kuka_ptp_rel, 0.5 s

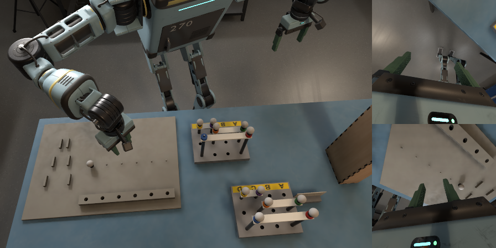R joints 98 77 -75 111 86 -89 10, 431 -424 144, -1 0 -100, 41 -91 -1, 45. L joints 115 74 -76 140 -81 98 -114, 332 300 229, 0 0 -100, 0 -100 0, 110. Torso joints 412. Base. Camera 881 -406 923, -47 23 -85, 44 90 0

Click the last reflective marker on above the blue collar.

R: PTP_REL {A1 -7.42, A2 10.53, A3 -1.93, A4 -6.30, A5 0.82, A6 10.54, A7 -16.14}
